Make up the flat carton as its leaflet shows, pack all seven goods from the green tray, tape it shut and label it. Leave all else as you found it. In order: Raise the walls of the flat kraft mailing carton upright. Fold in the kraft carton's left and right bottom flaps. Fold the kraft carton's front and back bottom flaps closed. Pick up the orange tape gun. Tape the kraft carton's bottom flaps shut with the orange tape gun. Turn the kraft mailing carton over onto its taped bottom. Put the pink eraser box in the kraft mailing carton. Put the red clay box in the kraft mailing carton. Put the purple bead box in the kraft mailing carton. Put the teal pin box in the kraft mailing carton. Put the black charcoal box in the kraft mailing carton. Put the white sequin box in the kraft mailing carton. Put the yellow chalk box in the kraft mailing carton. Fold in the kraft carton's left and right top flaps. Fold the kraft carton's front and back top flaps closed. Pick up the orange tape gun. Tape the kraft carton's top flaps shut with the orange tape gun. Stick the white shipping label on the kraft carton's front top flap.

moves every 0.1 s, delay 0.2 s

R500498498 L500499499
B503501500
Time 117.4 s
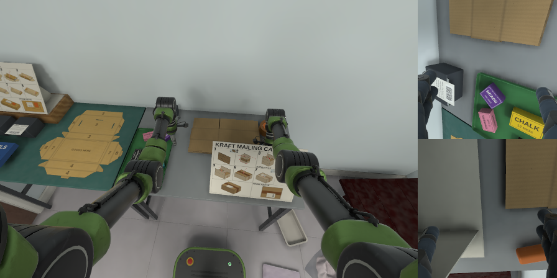C554 R574708377500600500505500600126t500425646i512574647m488574647e565622314 L453695408502588548496548412126t500575645i512426647m488426647e448632310

B509503498
B518505496
R499500500 L499501501 B527507494
B535510493
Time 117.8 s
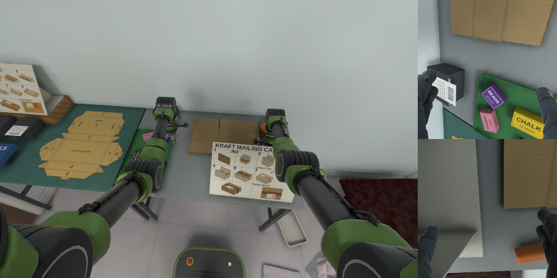C554 R574708378500600500505500600126t500425646i512574647m488574647e564621316 L453694409502588548496548412126t500575645i512426647m488426647e448632312

B542512492
B546513492
B547513491
B547513491
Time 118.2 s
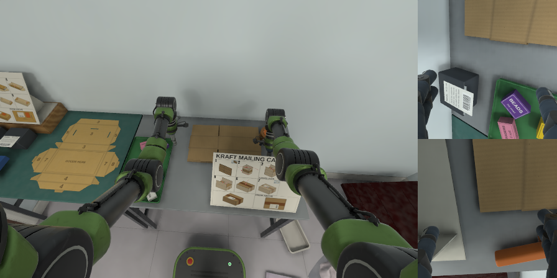C554 R574708378500600500505500600126t500425646i512574647m488574647e565621313 L453695409502588548496548412126t500575645i512426647m488426647e449631308

B545512491
B542511492
B537510492
B530509494
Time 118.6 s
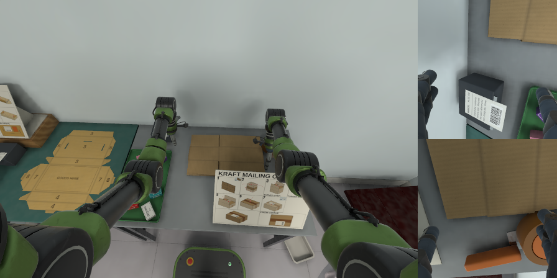C554 R574708377500600500505500600126t500425646i512574647m488574647e565622311 L453695407502588548496548412126t500575645i512426647m488426647e449632307

B521506496
B512504498
hold
hold
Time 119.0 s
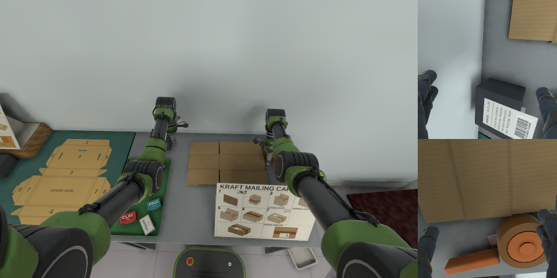C554 R574708376500600499505501600126t500425646i512574647m488574647e565622311 L453695407502588547496547412126t500575645i512426647m488426647e449632307

hold
hold
hold
hold
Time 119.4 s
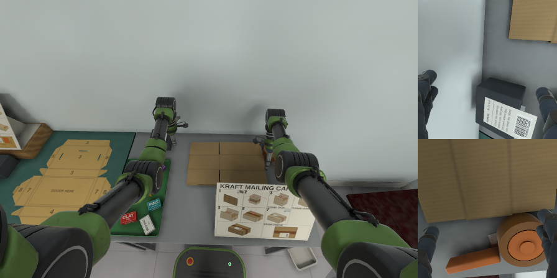C554 R574708378500600500505500600126t500425646i512574647m488574647e564622315 L453694408502588548496548412126t500575645i512426647m488426647e448632311

hold
hold
hold
hold
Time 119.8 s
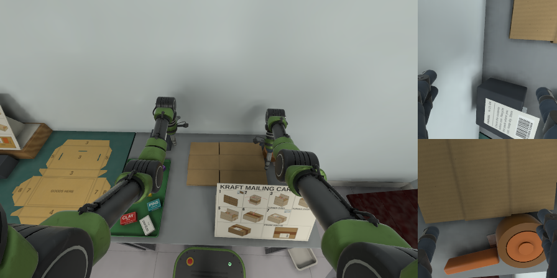C554 R574708377500600500505500600126t500425646i512574647m488574647e565622313 L453695408502588548496548412126t500575645i512426647m488426647e448632309

hold
hold
hold
R500495498e500492503 L500495499e500494503
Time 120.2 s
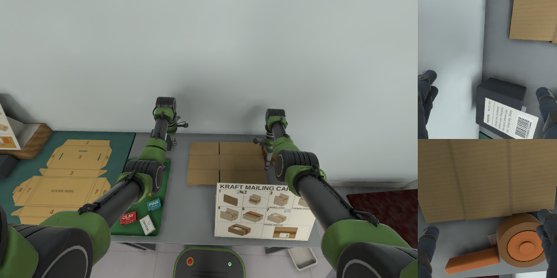C554 R574708377500600500505500600126t500425646i512574647m488574647e565622314 L453695408502588548496548412126t500575645i512426647m488426647e448632310

R500487497e500484503 L500487498e500486503
R500478497e500476503 L500478498e500477503
R499472497e500470503 L500473498e500471503
R499473497e500468504 L500474498e500470503
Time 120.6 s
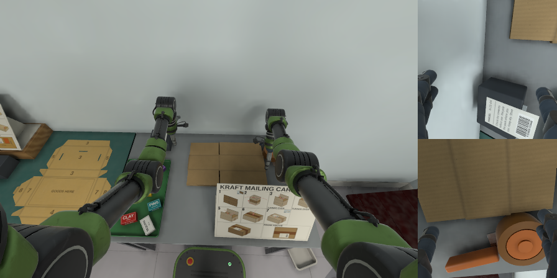C554 R574708377500600500505500600126t500425646i512574647m488574647e565623313 L453694408502588548496548412126t500575645i512426647m488426647e448633310

R499479497e500474505 L499480498e500476503
hold
hold
L500498499
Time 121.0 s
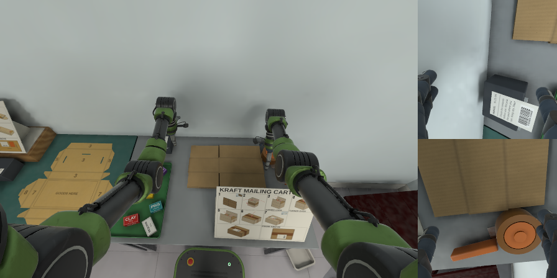C554 R574708377500600500505500600126t500425646i512574647m488574647e565622314 L453695408502588548496548412126t500575645i512426647m488426647e448632310

hold
hold
hold
R503504499504493505500t500507500i500493500m500493500 L498505493503496493500
R506509500508485510500t500512500i500488500m500488500 L496511487505491486500
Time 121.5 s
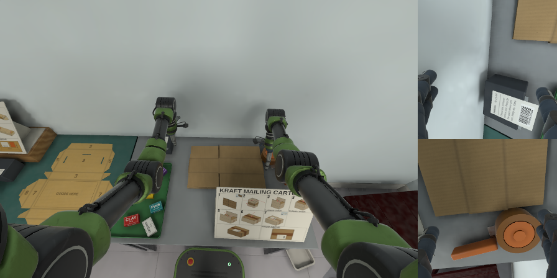C554 R574708377500600500505500600126t500425646i512574647m488574647e565622313 L453695408502588548496548412126t500575645i512426647m488426647e448632310

R510514499512478515500t500511500i500489500m500489500 L493518479508487479500
R511514498515473517500t500511499i500490499m500490499 L492520475510484476500
R512513495517470518500t500511500i500489500m500489500 L492522471511483473500
R512511492518467517500t500511500i500489500m500489500 L492522470512482471500
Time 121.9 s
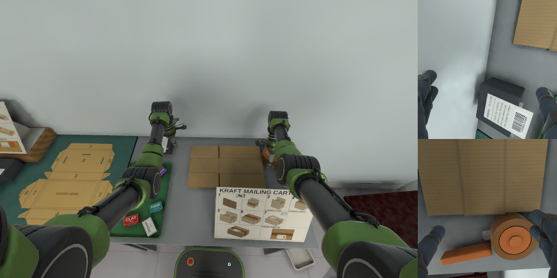C554 R575711378491599506493494600110t500435646i512563647m488563647e566625311 L452698405509585552508551414126t500575645i512426647m488426647e446637304

R512509490519465516500t500512500i500488500m500488500 L492523468513481469500
R512508488520463515500t500511500i500489500m500489500 L492523466514481469500
R512507486521463514500t500511500i500489500m500489500 L493523465515480469500
R511506485522464512500t500511500i500488500m500488500 L493522464515480470500
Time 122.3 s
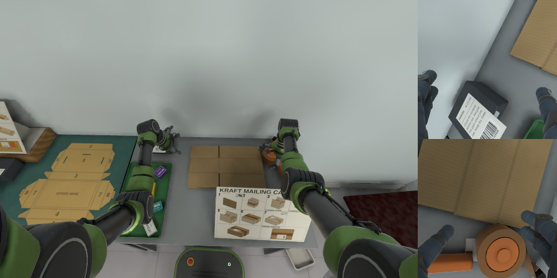C554 R579715376465592517459468585082t500450646i512549647m488549647e571635300 L450706395523571567545553428126t500575645i512426647m488426647e440649282

R510506485522465509500t500512500i500488500m500488500 L494520464515481472500
R509507486522468507500t500512500i500488500m500488500 L495519466514481474500
R508508488521471505500t500512500i500488500m500488500 L496517468513483477500
R507509490519476504500t500513500i500488500m500488500 L496515472511484480500
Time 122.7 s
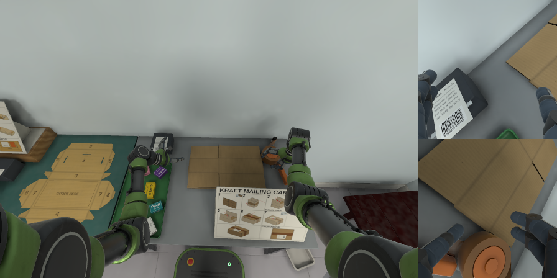C554 R581717373447582520439446558058t500462646i512537647m488537647e573640293 L449712386527553581571545447126t500575645i512426647m488426647e440654268

R505506494514484502500t500513500i500487500m500487500 L497510480507489486500
R503504496i500491500m500491500
Rt500508497i500493498m500493498 L499501496502498497500
Rt500504500i500496500m500496500
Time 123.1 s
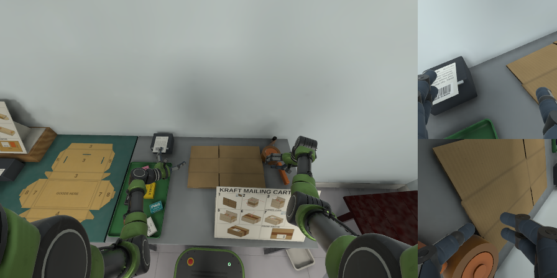C554 R584720370437575520430434526030t500477646i512523647m488523647e574643287 L447717377522536591588532466126t500575645i512426647m488426647e442656257

R499499499t500507497i500494498m500494498
Rt500515494i500488496m500488496
R499500499t500502499i500498499m500498499 L500500499
R498510499500501500500t500495503i500502502m500502502 L500510499
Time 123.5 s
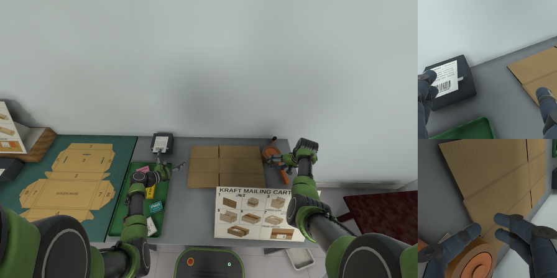C554 R584720370436574520429433523012t500486644i512515646m488515646e574644285 L447717377521534592590531468126t500575645i512426647m488426647e443656256

R497522499500503500500i500505503m500505503 L500523499
R495531499500505500500 L500533499
R494535499500505500500 L500537499
R494532499500504500500 L500534499
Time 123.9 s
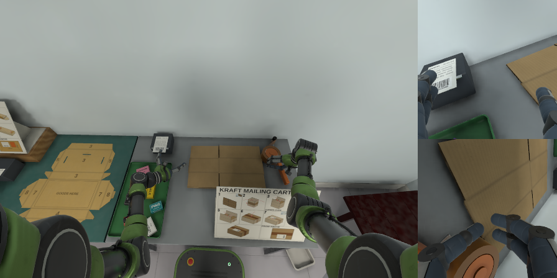C554 R584723370436574521429433523011t500485645i512514646m488514646e575643287 L447720377521534592590531468126t500575645i512426647m488426647e442656258

R494527499 L500528499
R491518499 L500519499
R488509499
R486503499
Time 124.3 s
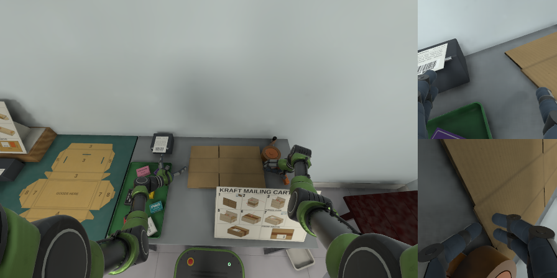C554 R581735370437574524431433527014t500484646i512515647m488515647e576640291 L447732376521534592590530468126t500575645i512426647m488426647e439654266

R487500498
R489497499
R492495499
R493492499501500501500
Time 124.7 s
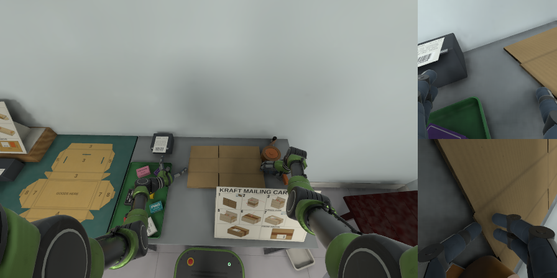C554 R578736370437574524431433527014t500484646i512515647m488515647e574641290 L447734376521534592590531468126t500575645i512426647m488426647e439654267

R493491499501500503500t500501499
R494487499502500505500t500502499
R495483499502500506500t500503499
R496479498502499505500t500504499 Lt500504498
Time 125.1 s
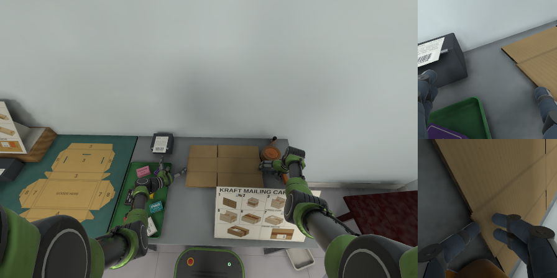C554 R576735370437574524431432527016t500482646i512515647m488515647e573643288 L447734377521534592590531468126t500573646i512426647m488426647e439654267

R496477498501498503500 Lt500505498
R495475499501496502500t500505499 Lt500506497
R493474499501494501500 Lt500507497
R490472499500493501500t500505499 Lt500508497
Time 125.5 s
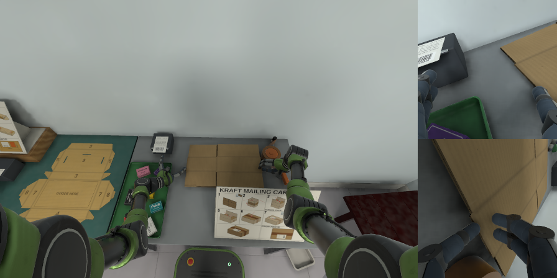C554 R575728370433570525434429524016t500482646i512515647m488515647e572645284 L447734377521534592589531468126t500571647i512426647m488426647e439654267

R486470499500492501500 Lt500509497
R480467500500492501500t500506498 Lt500510496
R474466500500491501500 Lt500511495
R467463500500490502500 L503500498t500514494
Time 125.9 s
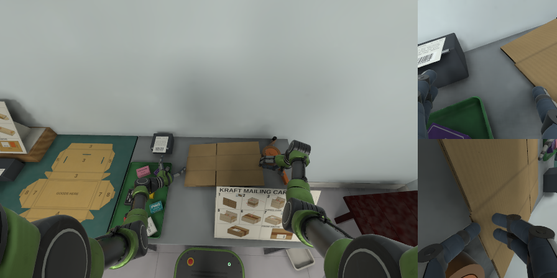C554 R573720370432570521433429520015t500482646i512515647m488515647e571646283 L447734377521534592589531468126t500570648i512426647m488426647e439654268

R460461500500489503500t500507498 Lt500517493
R451461500500490506500t500509498 Lt500521491
R442464500500492509500 Lt500527488
R435469501500494509500t500511498 Lt500529486
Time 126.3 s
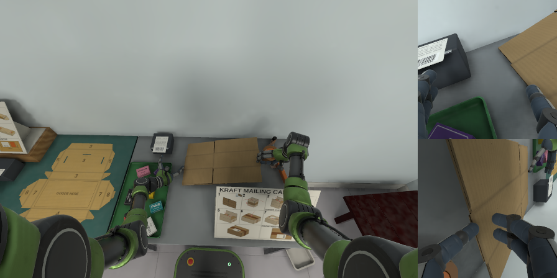C554 R566708371431571515431429513018t500480646i512515647m488515647e568647282 L446733377520534592589532468118t500561651i512426647m488426647e439654268

R428475501t500512498 Lt500532484
R420483502t500513498 Lt500538482
R414492502t500513498 Lt500545479
R414502502t500514498 Lt500551478
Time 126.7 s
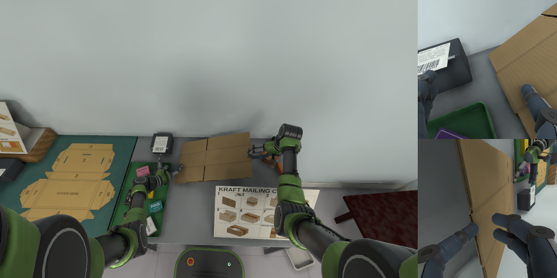C554 R549695372427567511433426508017t500480645i512515647m488515647e561648283 L444731379521532592590530469108t500551652i512426647m488426647e437654270

R416511502t500516498 Lt500558476
R500502503500500500500t500516498i500503500m500503500 L498504503499500500500
R507502505t500521496 Lt500564476
Rt500525495
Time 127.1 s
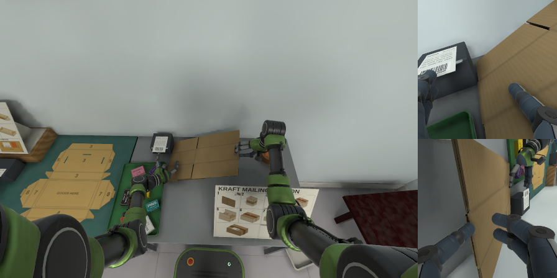C553 R536692372428569510432428509024t500474647i512515647m488515647e557648284 L442729381520530593591531471096t500539651i512426647m488426647e436654271

Rt500525494 L506509498
Rt500521493 Lt500547476
hold
Rt500514494 L512513492498502503500
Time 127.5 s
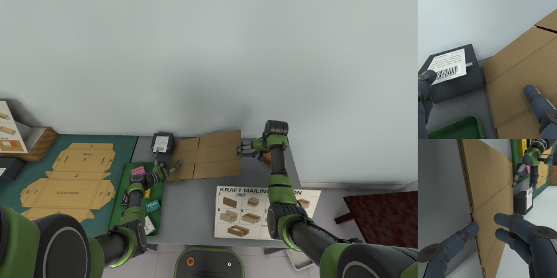C554 R540692372430570511430429509018t500482647i512517647m488517647e560648282 L441727382519529594592529472117t500560649i512426647m488426647e438654269

hold
Rt500510496
Rt500508497 L510516493
Rt500506497
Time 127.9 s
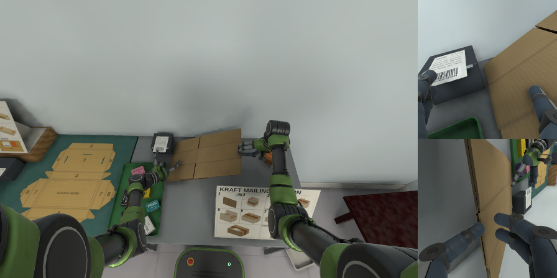C554 R541692372429569511431428509012t500488644i512517647m488517647e559648282 L441726382520528594592527472124t500567649i512426647m488426647e437654270

Rt500505498
Rt500506498
Rt500506498
Rt500507498
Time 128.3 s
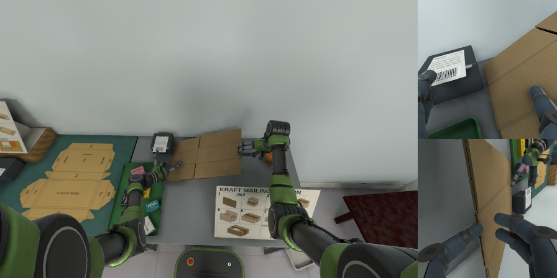C554 R541692372429569511431428509016t500484645i512517647m488517647e560648282 L441726382520529594592527472124t500567649i512426647m488426647e437654270

Rt500507498
R495503501
R496506501 L510515492498501505500
R499512501 L511516492498500505500
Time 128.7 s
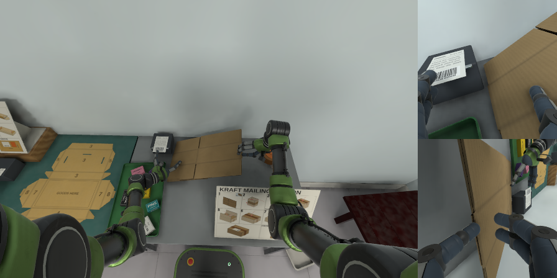C554 R541692372429569511431428509019t500481645i512517647m488517647e560648282 L441726382520529594592527472125t500567649i512426647m488426647e437654270

R501517500 L511516491
R503520500t500511498 L512516491498500505500
R503522500 L511516491498500504500
R501518500 L511515491498500504500
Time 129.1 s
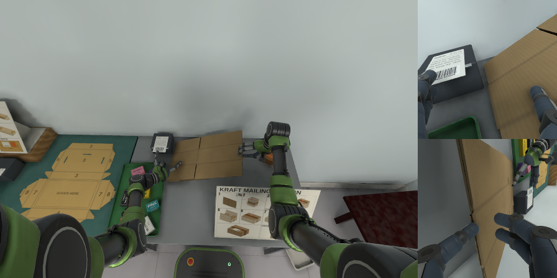C554 R542695372429569511431428509020t500480646i512517647m488517647e560648282 L441726382519529594592527473125t500568648i512426647m488426647e438654269

R499512500t500513497
Rt500513496
Rt500514496
hold
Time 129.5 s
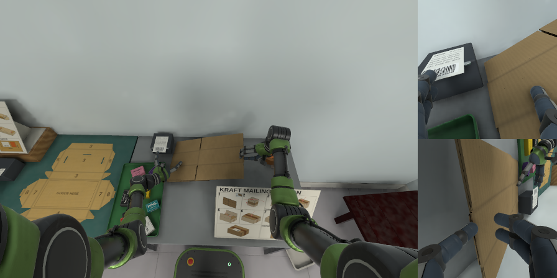C554 R544701371429569511431428509021t500479647i512517647m488517647e561648281 L441727381517529594593527475126t500569648i512426647m488426647e438654268

Rt500514496
R495502501
R497508501t500514495 L510512491498501504500
R500516500 L510511491498500504500
R504525500 L511510490
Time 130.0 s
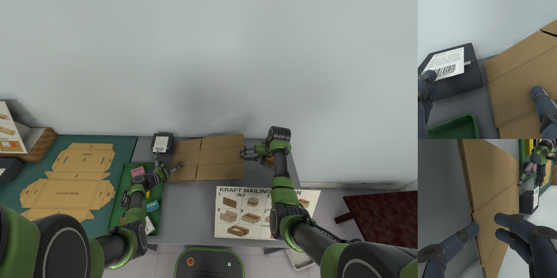C554 R545702371429569511431428509019t500481646i512517647m488517647e561648281 L442727381517529594593528475126t500569648i512426647m488426647e438654268

R506532500 L511510490498499503500
R508537500 L510510490498499503500
R508539499500500501500t500510497 L509511490498498504500
R507541499 L509512490499498504500t500522484
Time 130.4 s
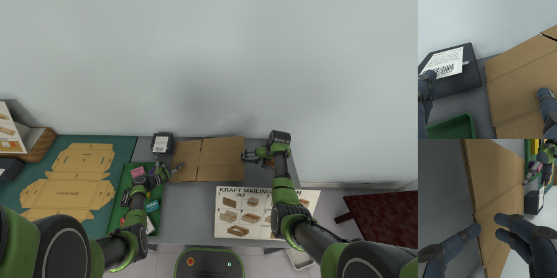C554 R548711371428569510432427509016t500484645i512517647m488517647e562648282 L443727380514529594594527477126t500581643i512426647m488426647e440655265

R505541499 L508514490499498504500t500517487
R504539499t500507498 L507514491499498504500t500512491
R502536499 L506513492499498504500t500507495
R501530499t500505498 L506511493t500503498
